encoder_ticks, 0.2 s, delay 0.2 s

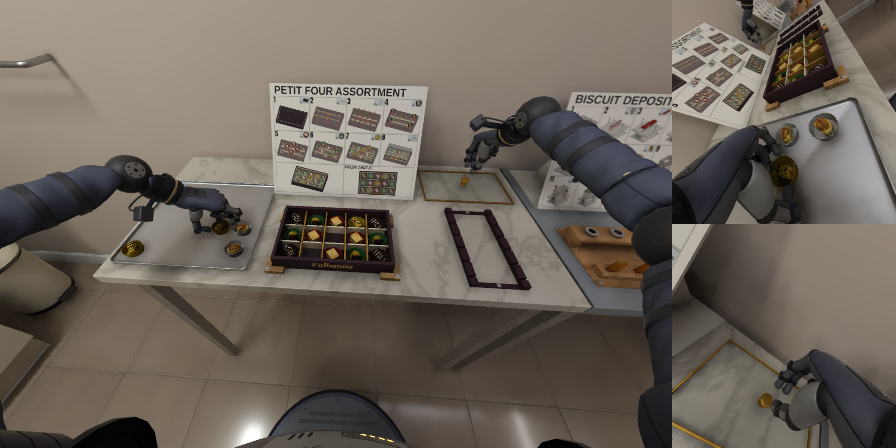R joints 84 42 -78 54 72 -58 16, 741 -377 77, 1 0 -100, 100 -3 1, 14, tips 15 32 124, 24 62 125, 7 61 125, -10 40 66, -21 39 59. L joints 88 69 -100 92 119 -53 -54, 529 322 10, 0 0 -100, -44 90 0, 29, tips 16 -17 107, 16 -77 107, 6 -44 74, -10 -40 66, -22 -39 59. Torso joints 624. Base. Head 2 48. Camera 129 3 484, 67 3 -74, 4 -100 0
3007,2526,1158,2665,2873,1392,2226,14,15,32,124,24,62,125,7,61,125,-10,40,66,-21,39,59,3054,2827,909,3092,3398,1450,1439,29,16,-17,107,16,-77,107,6,-44,74,-10,-40,66,-22,-39,59,624,0,0,2048,2074,2593

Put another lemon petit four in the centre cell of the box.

3007,2526,1158,2665,2873,1392,2226,14,15,32,124,24,62,126,7,61,125,-10,40,66,-21,39,59,3052,2827,909,3092,3398,1453,1438,21,16,-22,107,16,-72,108,6,-44,74,-10,-40,65,-21,-38,59,624,0,0,2048,2073,2594
